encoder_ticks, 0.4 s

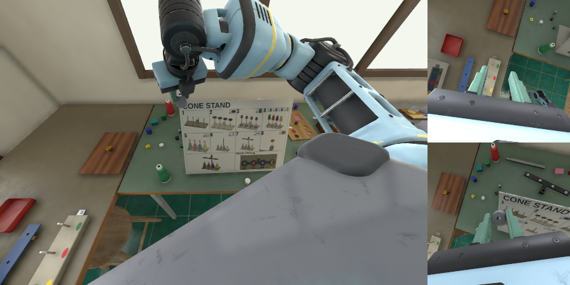R joints 115 35 -73 112 -110 99 73, 527 -141 1130, 51 -1 -86, -2 -100 0, 28. L joints 121 86 -77 130 -85 78 21, 416 345 1124, 46 -22 -86, -43 -90 0, 42. Torso joints 453. Base. Head -30 50. Camera 152 -39 1363, 56 -32 -77, -50 -87 0
3351,2448,1219,3321,796,3178,2875,28,3430,3026,1167,3529,1079,2939,2285,42,453,0,0,2048,1706,2617

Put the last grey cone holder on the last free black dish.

3332,2656,1253,3412,846,3125,2737,0,3430,3026,1167,3529,1078,2939,2286,42,453,0,0,2048,1706,2617
